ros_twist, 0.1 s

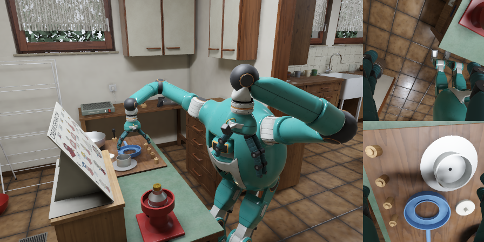R 400 -417 130, 0 1 -100, 97 -25 0, 126, tips 0 -87 138, 12 86 139, -12 86 140. L 440 337 356, 0 -1 -100, 9 -100 1, 126, tips 0 75 145, 12 -74 147, -12 -74 147. Base. Camera 941 727 685, -58 -75 -32, -79 61 -1

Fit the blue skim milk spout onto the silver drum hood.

right_twist: {linear: {x: -0.062, y: -0.234, z: -0.061}, angular: {x: 0.00, y: 0.00, z: 0.00}}
right_gripper: {position: 0.126}
right_thumb: {thumb_x: 0.000, thumb_y: 0.000, thumb_z: 0.000}
right_index: {index_x: 0.000, index_y: 0.000, index_z: 0.000}
right_middle: {middle_x: 0.000, middle_y: 0.000, middle_z: 0.000}
left_twist: {linear: {x: 0.000, y: 0.000, z: 0.000}, angular: {x: 0.00, y: 0.00, z: 0.00}}
left_gripper: {position: 0.126}
left_thumb: {thumb_x: 0.000, thumb_y: 0.000, thumb_z: 0.000}
left_index: {index_x: 0.000, index_y: 0.000, index_z: 0.000}
left_middle: {middle_x: 0.000, middle_y: 0.000, middle_z: 0.000}
cmd_vel: {linear: {x: 0.000, y: 0.000}, angular: {z: 0.00}}
